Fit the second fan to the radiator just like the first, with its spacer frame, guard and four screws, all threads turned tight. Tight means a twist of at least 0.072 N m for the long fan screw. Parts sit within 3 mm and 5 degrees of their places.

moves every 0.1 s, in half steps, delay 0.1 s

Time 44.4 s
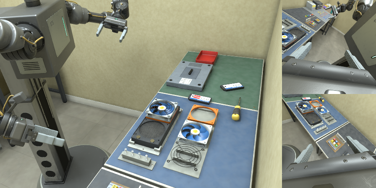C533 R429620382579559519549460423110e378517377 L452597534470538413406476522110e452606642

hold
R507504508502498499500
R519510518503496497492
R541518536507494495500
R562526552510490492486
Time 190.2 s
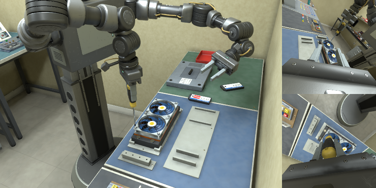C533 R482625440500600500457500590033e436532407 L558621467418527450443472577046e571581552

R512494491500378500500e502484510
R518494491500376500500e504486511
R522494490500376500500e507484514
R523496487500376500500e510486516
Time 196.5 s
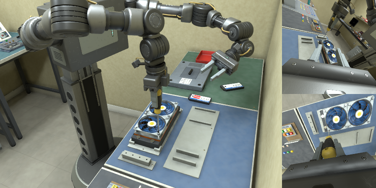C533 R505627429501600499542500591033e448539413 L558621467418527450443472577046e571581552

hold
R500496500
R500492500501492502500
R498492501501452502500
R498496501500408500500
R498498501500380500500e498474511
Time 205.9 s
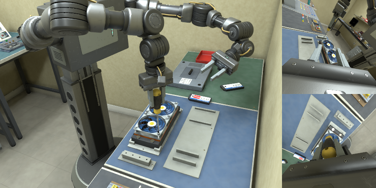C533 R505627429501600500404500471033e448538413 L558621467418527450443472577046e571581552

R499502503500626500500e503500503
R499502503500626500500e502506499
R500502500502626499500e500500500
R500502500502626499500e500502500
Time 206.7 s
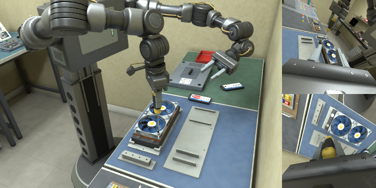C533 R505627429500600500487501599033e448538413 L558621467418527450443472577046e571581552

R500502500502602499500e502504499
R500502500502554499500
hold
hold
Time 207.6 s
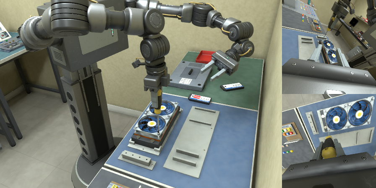C533 R505626429500600500539500592033e448538413 L558622467418527450443472577046e571581552

R498498501500380500500e498472513
R498498501500376500500
R498498501500374500500
R500498500500374500500e500474517
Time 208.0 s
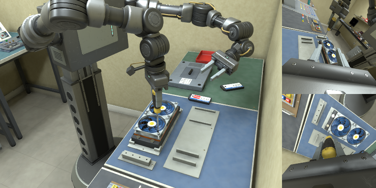C533 R505626429500600500460500592033e448534415 L558621467418527450443472577046e571581552

R499500498498374501500
R499498498498372501500
R500498500500374500500
R499498498500374500500
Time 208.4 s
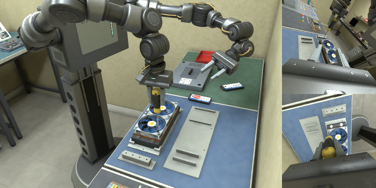C533 R505626429500600500404500529033e448529419 L558621467418527450443472577046e571581552

R499500498500376500500e499492504
R500500500500372500500e500500500
R500500500500372500500e500508494
R500498500500376500500
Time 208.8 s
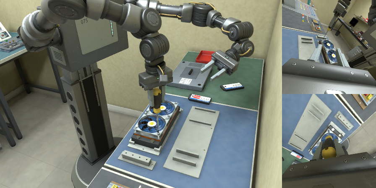C533 R505626429500600500417500445033e448527420 L558621467418527450443472577046e571581552

R500498500500376500500e500500500
R500498500500374500500e502502499
R500500500500374500500e502502499
R502500499500374500500e502502499
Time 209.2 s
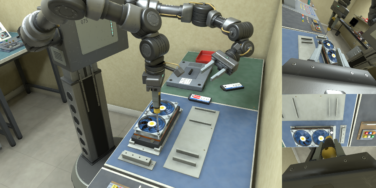C533 R505626429500600500488500401033e448527420 L558621467418527450443472577046e571581552

R500500500500374500500
R500500500498374501500e501500502
R499498503498374501500e501500502
R501500502500380500500e501506497
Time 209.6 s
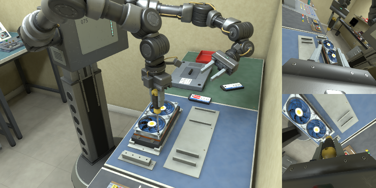C533 R505626429500600500568499426033e449527421 L558622467418527450443472577046e571581552

R500504500501422502500
R500508500500474500500
R498508501500542500500
R498504501500592500500
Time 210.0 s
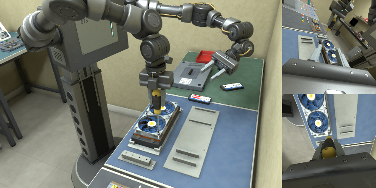C533 R505627429500600500592500460033e449528421 L558621467418527450443472577046e571581552

R499504498502620499500
R499504498502628499500
R497504499502628499500
R498504501500628500500
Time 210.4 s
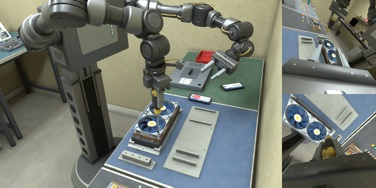C533 R505627429500600500535500406033e449532417 L558621467418527450443472577046e571581552

R497504499500626500500e498518488
R497504499502628499500
R497504499502628499500
R498504501500628500500e501510496
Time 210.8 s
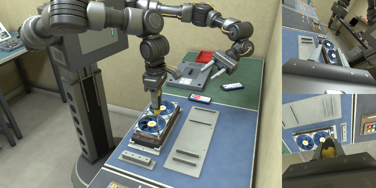C533 R505627429500600500451500413033e448537414 L558621467418527450443472577046e571581552

R498504501500628500500
R499504503500626500500e501498502
R498504501500626500500e500502500
R498504501502628499500e501498502
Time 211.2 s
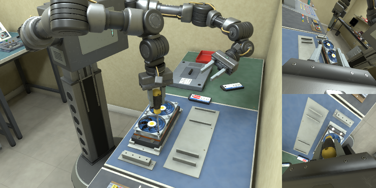C533 R505627429501600499402500481033e448538413 L558621467418527450443472577046e571581552

R498504501502628499500e502504499
R500504500502628499500e503500501
R501504502502628499500e502504499
R501504502502626499500e503502501
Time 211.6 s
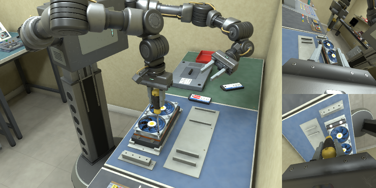C533 R505627429501600500422501563033e448538413 L558621467418527450443472577046e571581552

R501504502502626499500e502504499
R500504500502628499500e502504499
R500504500502628499500e501506497
R500504500502620499500
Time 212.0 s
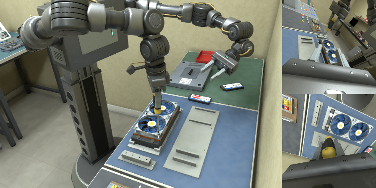C533 R505627429500600499498501600033e448538413 L558621467418527450443472577046e571581552

R500504500502578499500
R500502500500534500500
hold
hold
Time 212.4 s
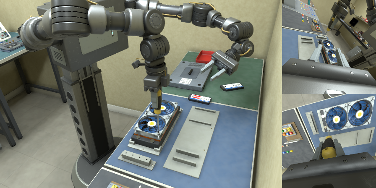C533 R505627429500600499542500591033e448540413 L558621467418527450443472577046e571581552

hold
R500498500502502499500
R500494500502496499500
R498492501500454500500e498482507
R498494501500408500500e498474511
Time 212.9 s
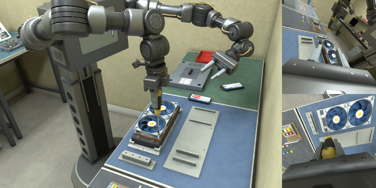C533 R505627429500600500541500591033e448540412 L558622467418527450443472577046e571581552

R498498501500380500500
R498498501500376500500
R500500500498374501500e502472518
R500500500498376501500
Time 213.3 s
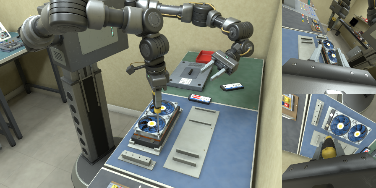C533 R505626429500600500470500595033e448535414 L558621467418527450443472577046e571581552

R500498500498374501500
R498498501501374502500e501472519
R497498499501374502500
R499498498500374500500
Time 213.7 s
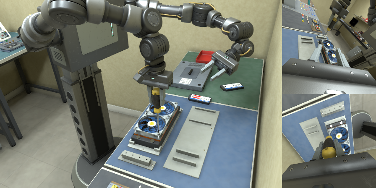C533 R505626429500600500408500539033e448530418 L558621467418527450443472577046e571581552

R499500498500374500500e500490506
R500500500500374500500e499502498
R500500500500372500500e501506496
R501500497500376500500e499502498
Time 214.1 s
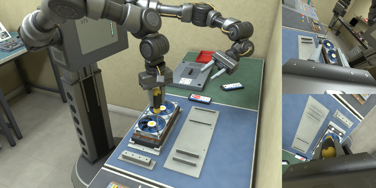C533 R505626429500600500411500454033e449527420 L558621467418527450443472577046e571581552

R502498499500376500500e499502498
R500498500500374500500
R500498500500372500500e500500500
R500498500500374500500e500500500
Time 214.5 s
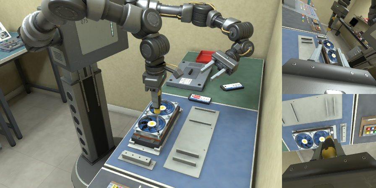C533 R505626429500600500477500403033e449527420 L558622467418527450443472577046e571581552

R501500502500376500500e502504499
R500500500500372500500e501500502
R501500502498374501500e501498504
R499500503500382500500e501502497
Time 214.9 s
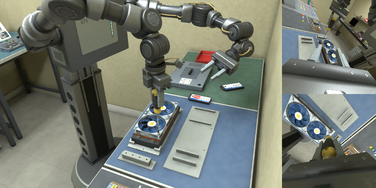C533 R505626429500600500560500420033e449527420 L558622467418527450443472577046e571581552

R499504503500422500500
R499508498500476500500
R499508498500542500500
R500504500500592500500
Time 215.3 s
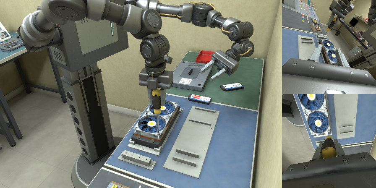C533 R505627429500600500593500463033e449528420 L558621467418527450443472577046e571581552

R498504501500618500500
R497504499502628499500
R497504499502628499500
R497504499502628499500
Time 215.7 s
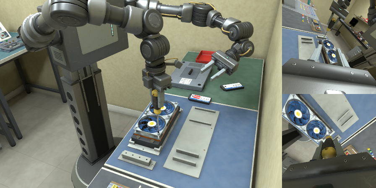C533 R505627429500600499546499411033e449532417 L558622467418527450443472577046e571581552

R497504499502626499500e497522486
R497504499502628499500
R498504501500628500500
R498504501500630500500e501510496
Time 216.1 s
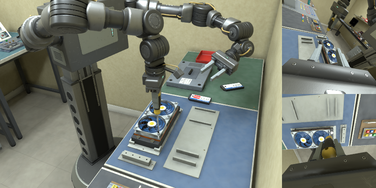C533 R505627429501600500462500407033e448537414 L558622467418527450443472577046e571581552

R498504501502628499500e502502499
R498504501502628499500e501496502
R498504501500630500500
R498504501503628501500e503502501
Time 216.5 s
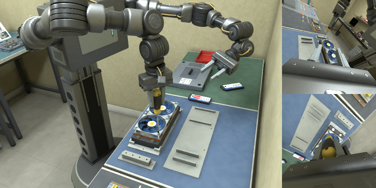C533 R505627429501600500405501470033e448538413 L558621467418527450443472577046e571581552

R500504500503626501500e500502500
R498504501502628499500e501496504
R499504503500628500500
R499504503500630500500e503500501
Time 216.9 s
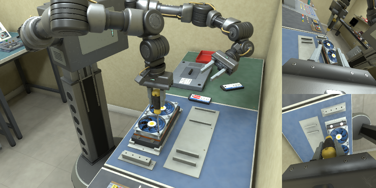C533 R505627429500600500415501553033e448538413 L558622467418527450443472577046e571581552

R500504500503628501500e502502499
R500504500502628499500e501496502
R500504500502626499500
R500504500502620499500
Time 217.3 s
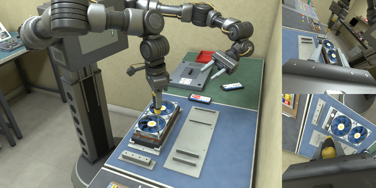C533 R505627429500600500486500599033e448538413 L558621467418527450443472577046e571581552

R500504500502578499500e500514494
R500504500502534499500
hold
hold
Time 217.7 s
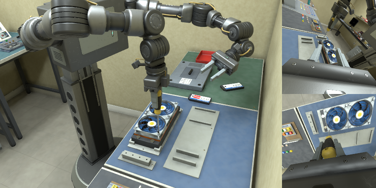C533 R505627429500600500541500591033e448540412 L558621467418527450443472577046e571581552

hold
R500498500501502502500
R500494500501494502500e500488506
R500492500501458502500e500478511
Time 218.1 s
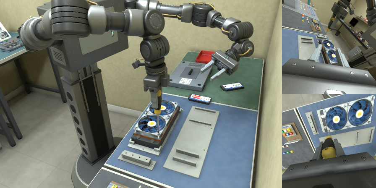C533 R505627429500600500542500591033e448540413 L558622467418527450443472577046e571581552

R498494501500414500500e498474511
R498496501500390500500
R498498501500384500500
R498500501500384500500e501474515
